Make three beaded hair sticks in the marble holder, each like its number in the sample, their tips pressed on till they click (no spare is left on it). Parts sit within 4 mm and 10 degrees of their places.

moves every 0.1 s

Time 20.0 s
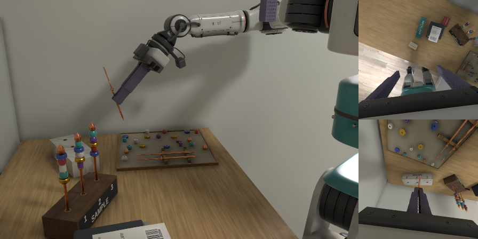C519 R457564480435570468541497409004e573513521 L542505356500600500434500575128e604452316

R480512493494497517500
R484512493495498514500e501518496
R489510494497498511500e499509498
R494506497498499506500e499504499
R498502499499500502500e500501500
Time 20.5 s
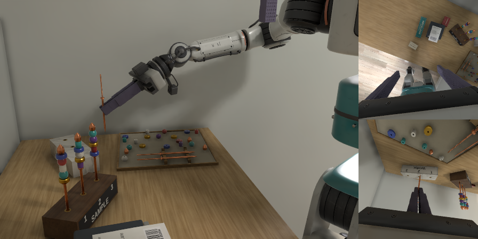C519 R449570477423550461545500411004e573521520 L542505356500600500434500575128e604452316

R500500500
hold
hold
hold
R493500501
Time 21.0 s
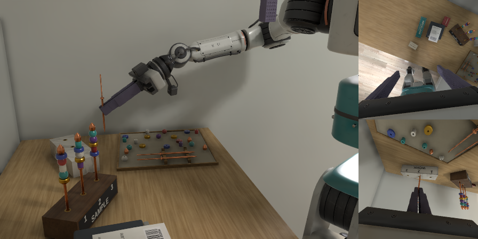C519 R449570477423550461545500411004e573521520 L542505356500600500434500575128e604452316

R485501501
R476502502
R468502502
R461503503e464508494
R457503504
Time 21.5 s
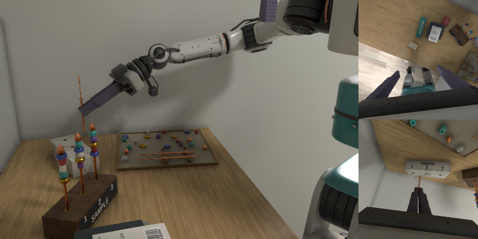C519 R432571478423550461545499411004e560524518 L542505356500600500434500575128e604452316

R461503503
R469504503
R481507502
R491510501
R497508501
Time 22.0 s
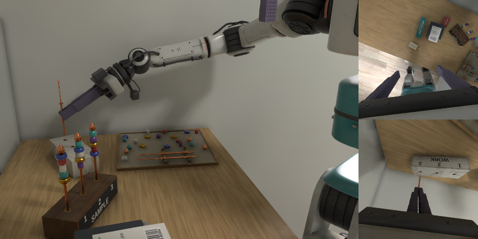C519 R420574479423550461545500411004e546526514 L542505356500600500434500575128e604452316

hold
hold
hold
R500501500
R500503500
R500504500
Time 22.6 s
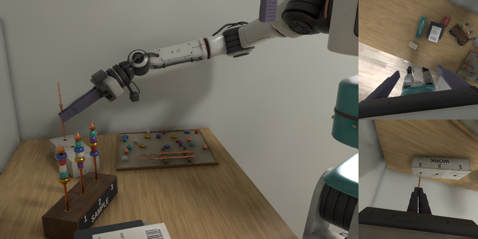C519 R420575480423550461545500411004e546527514 L542505356500600500434500575128e604452316

R500505499
R500505499
R500505500
R500505501
R500505500
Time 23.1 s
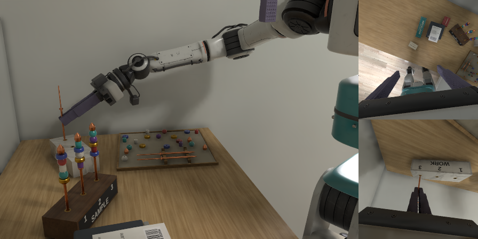C519 R420578479423550461545500411004e545528513 L542505356500600500434500575128e604452316

R501505500
R501504500
R500503500
hold
R500501500
hold
R500500500
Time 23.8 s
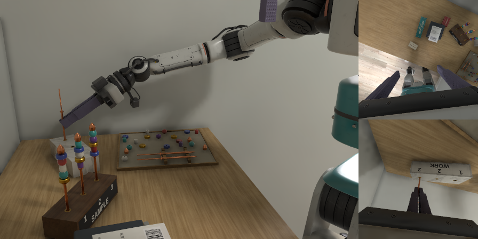C519 R420580479423550461545500411004e545529513 L542505356500600500434500575128e604452316

R500502500
R500507500
R500511500
R500512500
R500511500
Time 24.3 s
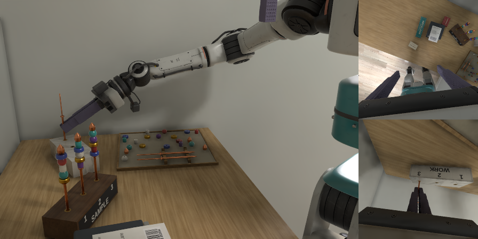C519 R420584479423550461545500411004e545532512 L542505356500600500434500575128e604452316

R500508500
R500504500500500500518
R500502500
hold
hold
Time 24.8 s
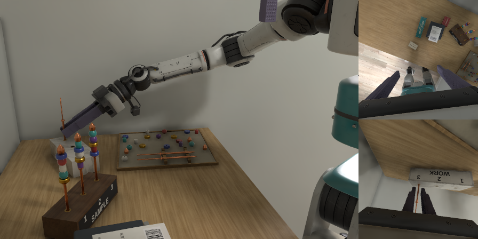C519 R420586479423550461545500411022e545533511 L542505356500600500434500575128e604452316

hold
hold
R503497502e505502500
R509493505
R517489508
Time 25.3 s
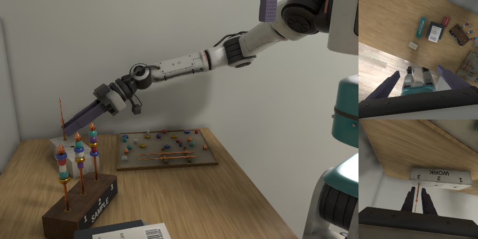C519 R422585480422550461545500411022e547533511 L541505356500600500434500575128e604452316

R525486509
R528486508501500496500
R527490504503502490500
R527493498505502485500
R528495493505502483500e497454509
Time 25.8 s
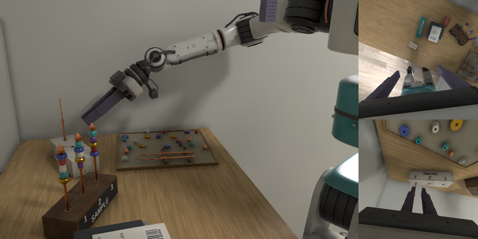C519 R437579483429561465542498409022e556516519 L542505356500600500434500575128e604452316

R529496493505503482500e496466504
R529496494505503482500
R529496494505503483500
R529496494505503483500
R530498495506503482500
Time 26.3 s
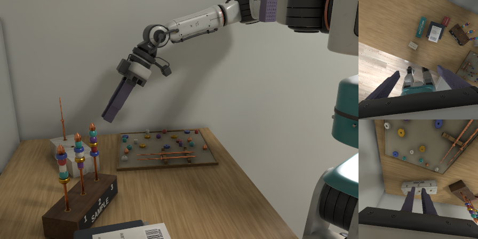C519 R452576480451584476536494407022e554502520 L542505356500600500434500575128e604452316

R530499495506503482500
R530501495505503482500
R530502494505502482500
R530504494505502482500
R531505495505503483500e485499495
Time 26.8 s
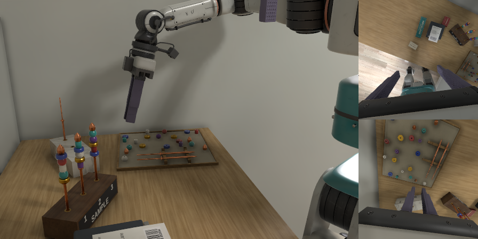C519 R469577477480597487529493404022e548497519 L542505356500600500434500575128e604452316

R531506495505503483500e485501495
R531507495506503482500
R531508494506503482500
R531509494505503482500
R529510495505503483500
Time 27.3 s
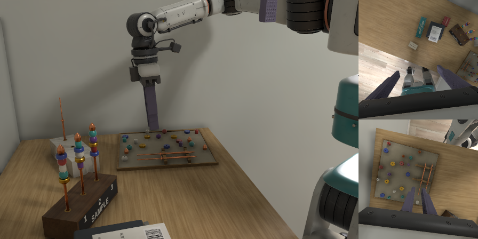C519 R486581474512599497521495402022e539496515 L542505356500600500434500575128e604452316

R526511496505503483500
R522514497505503482500
R518517498506503482500
R513517499505502484500
R508515499504502488500
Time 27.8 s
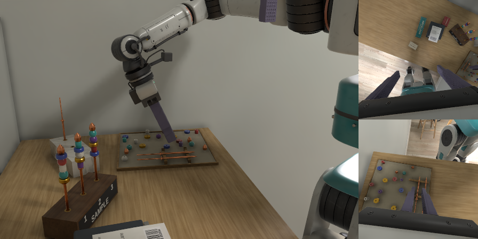C519 R497589472543590505514499401022e526499508 L541505356500600500434500575128e604452316

R504511500503501492500
R501505500
hold
R500500500
hold
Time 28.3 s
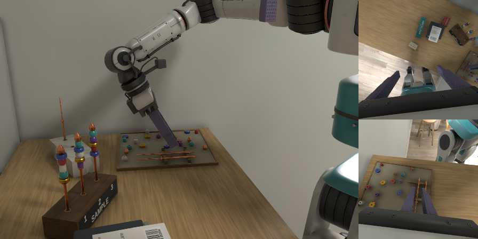C519 R498592472549587507513500401022e522501505 L542505356500600500434500575128e604452316

R500503500
R500509501
R500513501
R500515500
R500513500
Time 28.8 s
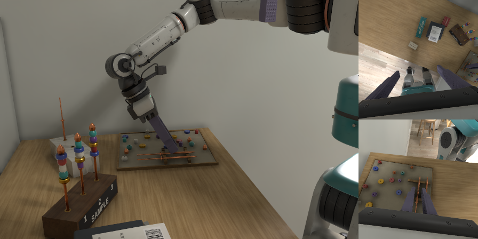C519 R498597473549587507513500401022e520502504 L542505356500600500434500575128e604452316

R500509500
R500505500
hold
hold
R500500500500500500478
hold
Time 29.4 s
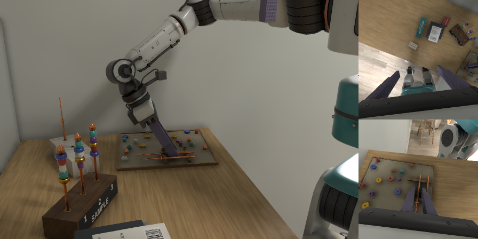C519 R498599473549587507513500401022e519502503 L542505356500600500434500575128e604452316

hold
hold
hold
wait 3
R500491500
R500481500499500501500
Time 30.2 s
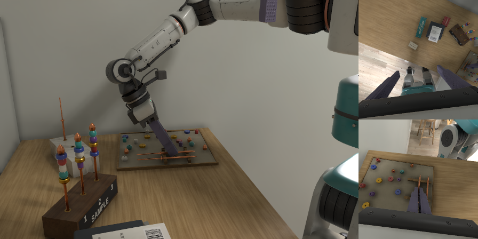C519 R498598473549587507513500401004e520502503 L541505356500600500434500575128e604452316

R497474499497498507500
R494472499494496512500
R490472499493495515500e531493521
R485473499492495516500
R480476500492495516500
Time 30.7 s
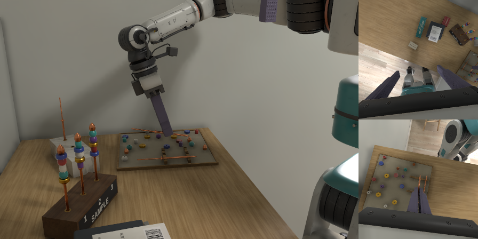C519 R494583472528596500521494402004e534498513 L542505356500600500434500575128e604452316

R476478500493495516500
R472479500493495516500
R469481500492495517500
R467482500492495517500
R467482500492495517500
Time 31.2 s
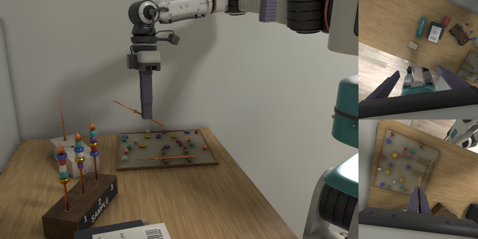C519 R478572472498599488533489406004e544497517 L542505356500600500434500575128e604452316

R467484500492495517500
R467487500493495517500e511508504
R466491500493495517500e508511503
R465494500492495517500
R465497500492495517500
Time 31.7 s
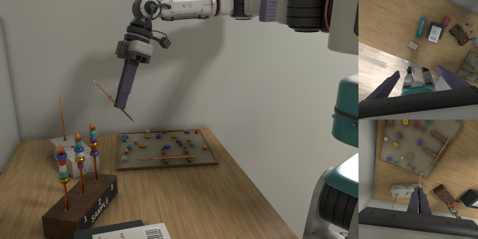C519 R460566472470591472546488412004e550501519 L542505356500600500434500575128e604452316

R465499500492495517500
R465502500492495517500
R465505500493495517500
R466507498493495517500
R469509495492495517500e495526496
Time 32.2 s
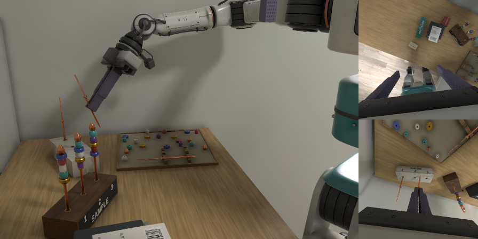C519 R441567472447573456558493419004e549508519 L542505356500600500434500575128e604452316

R473512492492495517500e497530495
R477514489493496517500e496533493
R483514490494496514500e496534491
R489511491495497510500e498527492
R495506494e499516495
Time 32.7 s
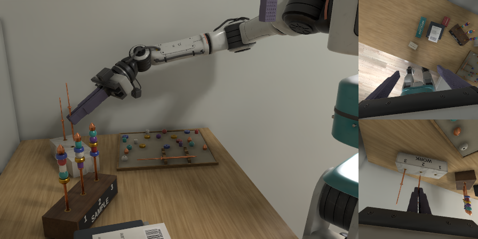C519 R430574468434551444565500424004e547524515 L541505356500600500434500575128e604452316

Re499506498
hold
hold
R500501500
R500503500
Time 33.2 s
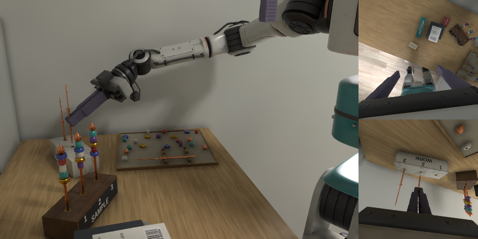C519 R429575467434550444565500424004e547526514 L542505356500600500434500575128e604452316

R500504499
R500505500
R500505500
R500505500
R500505500
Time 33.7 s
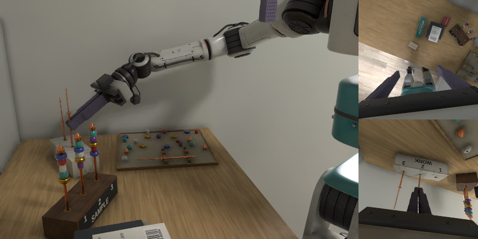C519 R429577467434550444565500424004e546527514 L542505356500600500434500575128e604452316

R500505501
R500505501
R500506500
R500505499
hold
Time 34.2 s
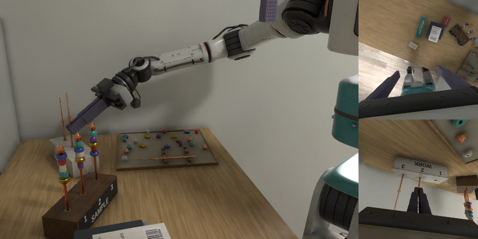C519 R429580467434550444565500424004e546528513 L542505356500600500434500575128e604452316

R500501500
hold
hold
R500505500
R500510500
R500512500
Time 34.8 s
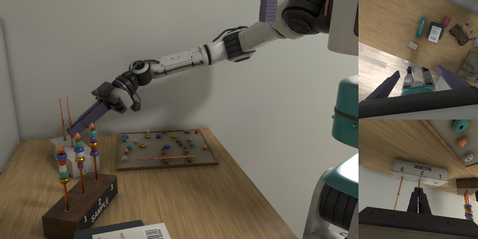C519 R429583467434550444565500424004e546530513 L542505356500600500434500575128e604452316

R499511500
R500509500
R500506500500500500518
R500504500
hold
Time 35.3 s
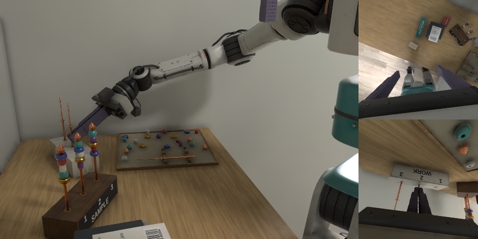C519 R429586467434550444565500424009e546532511 L542505356500600500434500575128e604452316

hold
hold
hold
R501499500
R505495505
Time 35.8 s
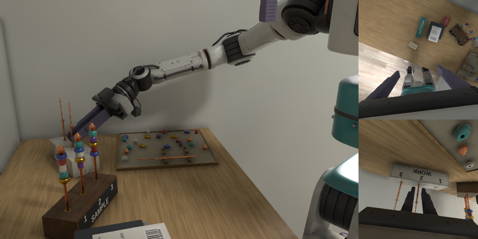C519 R430586467434550444565500424022e546532512 L542505356500600500434500575128e604452316

R512491510
R519487514
R523485514
R524488510503502494500
R523492504506504487500
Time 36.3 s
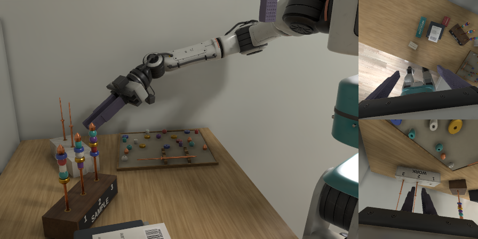C519 R441580474436556447563498422022e556525517 L542505356500600500434500575128e604452316

R524494497507504484500e497450511
R525495494507505483500e495454506
R526495495507505483500e494456503
R527496495507505483500e494462500 Le501500500
R527497496507505483500e494470498
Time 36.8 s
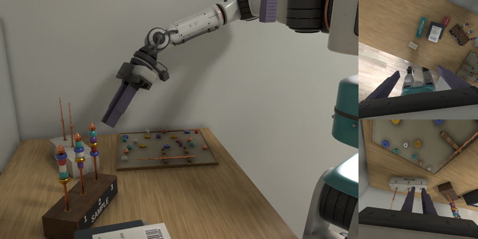C519 R455577471453580462554491416022e554500520 L542505356500600500434500575128e604452316

R526497496507505483500e492480497
R527498496507505483500
R527499496507505483500
R528502496508505483500
R528503496508505484500
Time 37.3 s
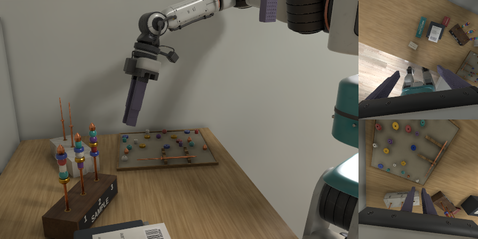C519 R470577469478595477542488410022e549492518 L542505356500600500434500575128e604452316

R528504496507505484500
R528505496507505483500
R528507496507505483500
R528509496507505483500
R528509496508505483500
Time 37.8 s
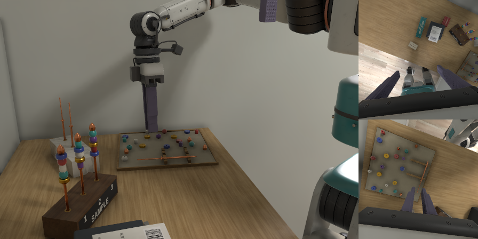C519 R485580467507599491529490405022e540490515 L542505356500600500434500575128e604452316

R527509496508505483500
R524510496507505483500
R522512497507505483500
R518515498508505484500
R514517498507505484500
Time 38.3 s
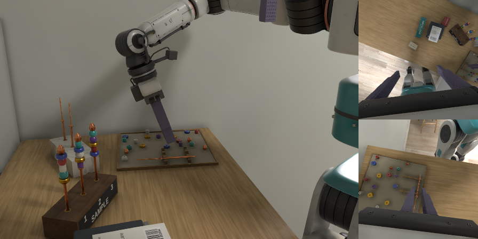C519 R497587465537593503517496402022e527495508 L542505356500600500434500575128e604452316

R510516499506504486500
R506514500505503489500
R503508500503502494500
hold
hold
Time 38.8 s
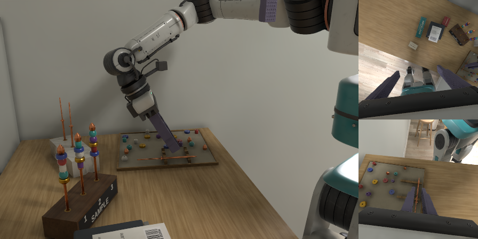C519 R499592465550587506512500401022e519501503 L542505356500600500434500575128e604452316

hold
R499506501
R499512501
R500515500
R500514500500499500500
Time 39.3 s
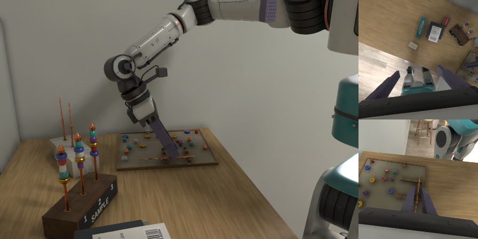C519 R499596465550587506513500401022e518502502 L542505356500600500434500575128e604452316

R500511501
R500507500
R500504500
R500501500
hold
R500500500500500500478
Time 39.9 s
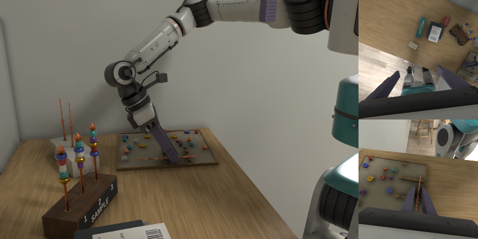C519 R499599465549587507513500401022e517503501 L542505356500600500434500575128e604452316

hold
hold
hold
hold
hold
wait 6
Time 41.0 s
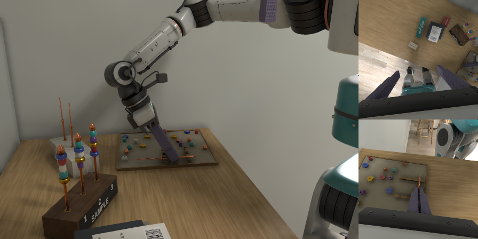C519 R499599465549587507513500401004e517503501 L542505356500600500434500575128e604452316

R500491500
R500482500500500501500
R497476499498499507500
R495474499496498513500
R492473499495498516500e529482521
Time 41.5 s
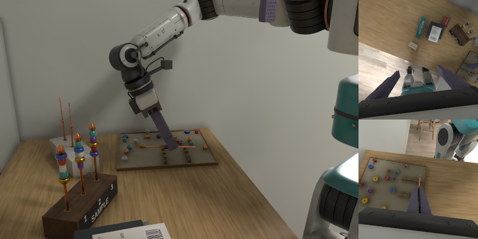C519 R498590465540592505515499401004e523497506 L541505356500600500434500575128e604452316

R488475498495498516500e529487519
R484477498495497516500
R481478497495497517500
R478479497494497517500
R475479497494497517500
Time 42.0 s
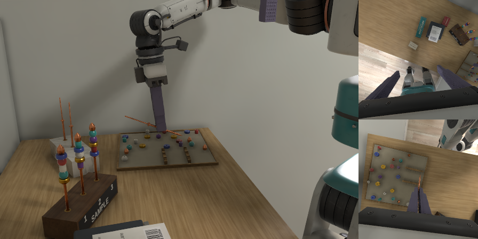C519 R489577464509600497521495402004e537491514 L542505356500600500434500575128e604452316

R472480497495497517500
R472481496495497517500
R471483496494498518500
R471486496494498518500e516502506
R470490497495497518500e513505505
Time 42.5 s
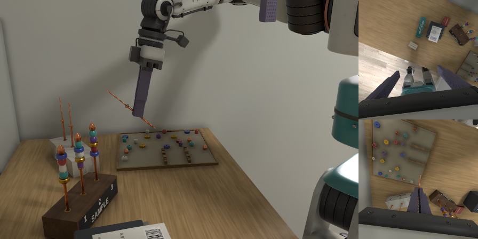C519 R473567462477596487528494404004e547490517 L542505356500600500434500575128e604452316

R469493496495497518500
R469497496494497517500
R468500497494498517500
R468503497495498518500
R468505496495497518500
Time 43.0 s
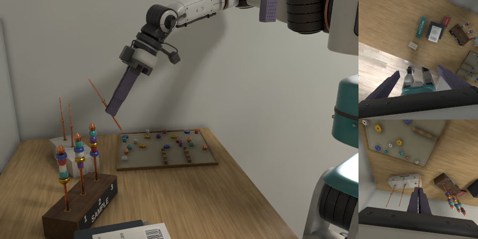C519 R456566460448582476535495406004e550492519 L542505356500600500434500575128e604452316

R470507494495497518500
R471510494495498518500
R474512493494498518500e497528501 Le500500500
R477513493495497517500e501541501 Le500500500
R482512493496497514500e504542500
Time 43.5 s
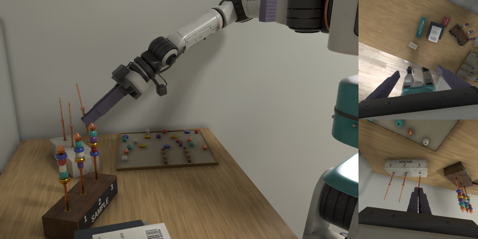C519 R441572457426558466541499409004e548504519 L542505356500600500434500575128e604452316

R488511494497498510500
R494507496498500505500
R498502498499500502500
hold
hold
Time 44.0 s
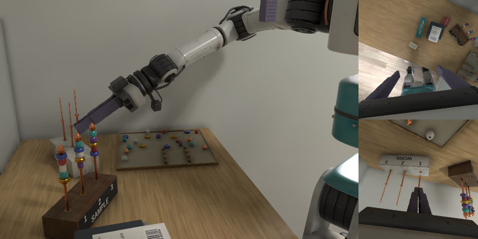C519 R438574455422550463543500410004e550514518 L542505356500600500434500575128e604452316

hold
R500502501
R501504501
R501505501e503509499
R500505501e503510499
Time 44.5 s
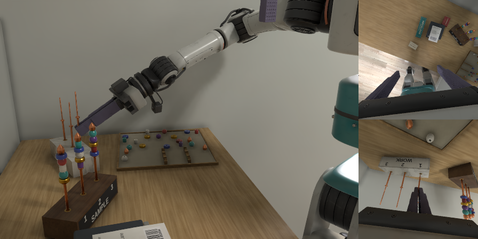C519 R438576455422550463543500410004e550516518 L542505356500600500434500575128e604452316

R500505500
R500505500
R500505500
R500505500
R500505500
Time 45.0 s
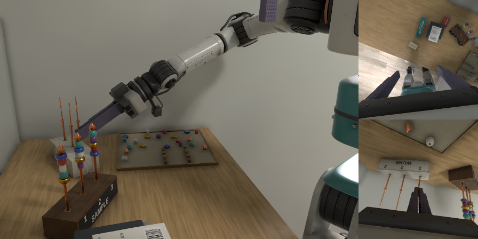C519 R438579455422550463543500410004e551519518 L542505356500600500434500575128e604452316

R501505500
hold
hold
hold
R500505500
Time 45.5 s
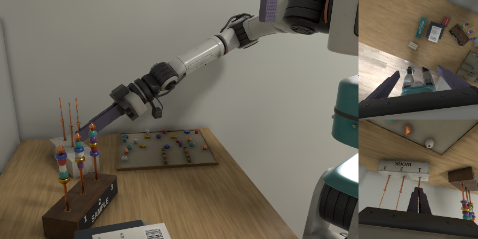C519 R438580455422550463543500410004e551520517 L542505356500600500434500575128e604452316

R500510500e501511497
R500512501e504514497
R500512501e502512497
R500510500e501510497
R500507500500500500518e502508498
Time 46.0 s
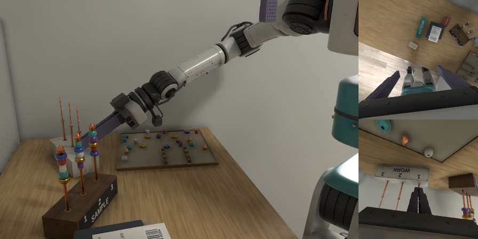C519 R438586455422550463543500410004e552526516 L542505356500600500434500575128e604452316

hold
hold
hold
hold
hold
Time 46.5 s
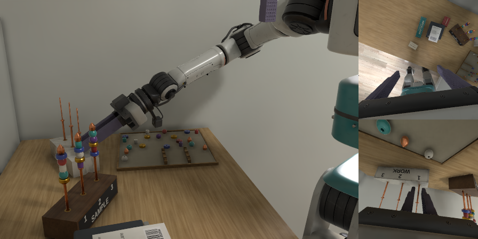C519 R438586455422550463543500410022e552527516 L542505356500600500434500575128e604452316

R501499500
R507495503
R514491507
R521487511
R525485513501500499506
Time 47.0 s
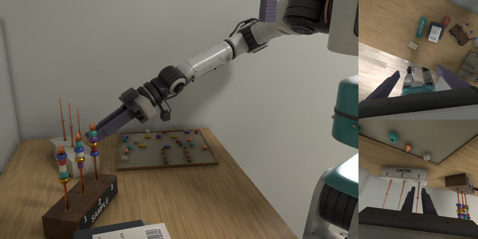C519 R445582459422550463543500410022e558523518 L542505356500600500434500575128e604452316

R524489514506497496500
R522493513510493492500e494443508
R521496510511491490500e486437503 Le500499500
R520497510512492489500e484439497
R521497512512492489500e487445493
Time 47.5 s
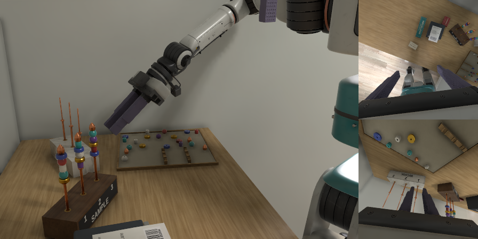C519 R457578466436568465554509417028e557496521 L542505356500600500434500575128e604452316

R522498513512491489500e493456492
R522498514512491489500e498470493
R523498514513491489500
R523500514513491489500
R523502514512491489500
